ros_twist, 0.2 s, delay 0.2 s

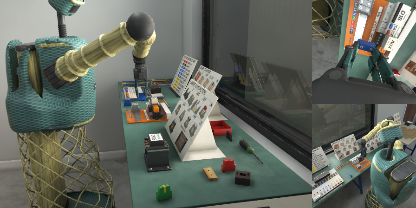R 469 3 159, 0 -1 -100, 100 10 0, 36. Base. Camera 498 -1692 565, 3 96 -27, 100 -4 -3

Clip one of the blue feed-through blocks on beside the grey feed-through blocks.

twist: {linear: {x: -0.055, y: 0.125, z: -0.125}, angular: {x: 0.00, y: 0.00, z: 0.00}}
gripper: {position: 0.026}
cmd_vel: {linear: {x: 0.000, y: 0.000}, angular: {z: 0.00}}
